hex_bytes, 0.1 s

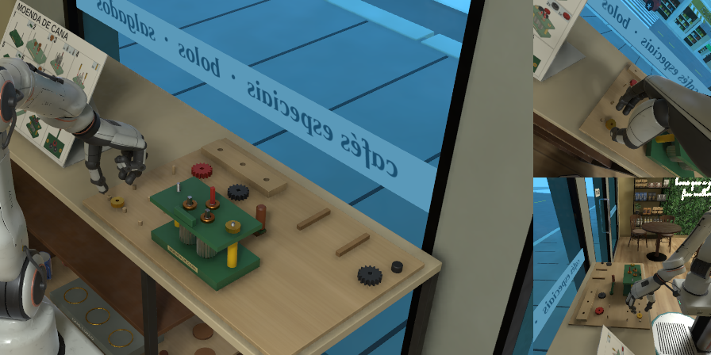R -290 1093 1548, 0 100 -1, 68 1 73, 43, tips 22 34 176, 34 99 178, 9 99 178, -14 57 94, -30 56 85. Base. Camera 1176, 3 57 82, 100 -5 0

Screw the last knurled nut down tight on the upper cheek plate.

7F97FB81D8068087E8AF5800800800800800800800800800800800800800800800800800800
